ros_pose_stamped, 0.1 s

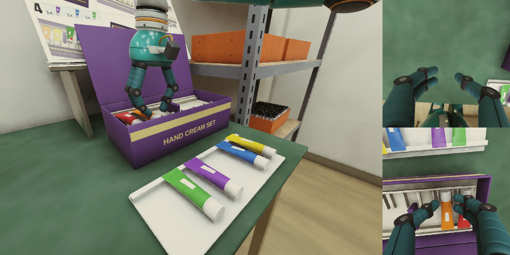R 536 -108 106, 1 7 -100, -28 96 6, 26, tips 0 -22 145, 12 21 147, -12 21 147. L 419 183 145, -1 0 -100, 32 -95 0, 31, tips 0 25 145, 12 -24 146, -12 -24 146. Base. Head -25 25. Camera 192 -39 214, 82 -38 -42, -42 -91 0
right_pose: {position: {x: 0.5357, y: -0.1082, z: 0.1056}, orientation: {x: -0.142, y: 0.989, z: 0.032, w: 0.011}}
right_gripper: {position: 0.0262}
right_thumb: {thumb_x: 0.0000, thumb_y: -0.0221, thumb_z: 0.1454}
right_index: {index_x: 0.0115, index_y: 0.0213, index_z: 0.1468}
right_middle: {middle_x: -0.0115, middle_y: 0.0210, middle_z: 0.1465}
left_pose: {position: {x: 0.4188, y: 0.1830, z: 0.1447}, orientation: {x: 0.987, y: 0.162, z: -0.006, w: 0.000}}
left_gripper: {position: 0.0315}
left_thumb: {thumb_x: 0.0000, thumb_y: 0.0248, thumb_z: 0.1451}
left_index: {index_x: 0.0115, index_y: -0.0237, index_z: 0.1464}
left_middle: {middle_x: -0.0115, middle_y: -0.0239, middle_z: 0.1464}
base: {forward: 0.0000, left: 0.0000, turn_left: 0.000}
head: {pan: -0.438, tilt: 0.438}

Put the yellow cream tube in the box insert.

right_pose: {position: {x: 0.5197, y: -0.1283, z: 0.1266}, orientation: {x: -0.138, y: 0.990, z: 0.032, w: 0.011}}
right_gripper: {position: 0.0317}
right_thumb: {thumb_x: 0.0000, thumb_y: -0.0251, thumb_z: 0.1453}
right_index: {index_x: 0.0115, index_y: 0.0235, index_z: 0.1468}
right_middle: {middle_x: -0.0115, middle_y: 0.0240, middle_z: 0.1465}
left_pose: {position: {x: 0.4186, y: 0.1829, z: 0.1447}, orientation: {x: 0.987, y: 0.162, z: -0.006, w: 0.000}}
left_gripper: {position: 0.0317}
left_thumb: {thumb_x: 0.0000, thumb_y: 0.0249, thumb_z: 0.1451}
left_index: {index_x: 0.0115, index_y: -0.0239, index_z: 0.1461}
left_middle: {middle_x: -0.0115, middle_y: -0.0240, middle_z: 0.1464}
base: {forward: 0.0001, left: -0.0001, turn_left: 0.000}
head: {pan: -0.436, tilt: 0.438}
